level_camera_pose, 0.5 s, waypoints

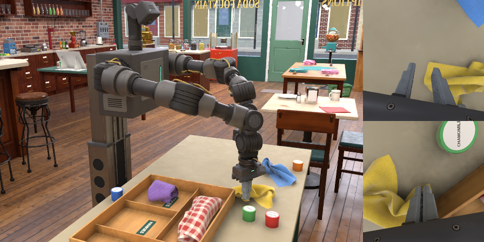R 236 615 1204, 0 100 0, -81 0 -59, 2. L 262 550 1399, 0 100 0, 57 0 -82, 28. Base. Camera 657, 0 26 96, 100 0 0
R559654551500600500419500441002 L566637600500600500557500418028 B500500500

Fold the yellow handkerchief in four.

R558653550500600500405500469004 B501500500
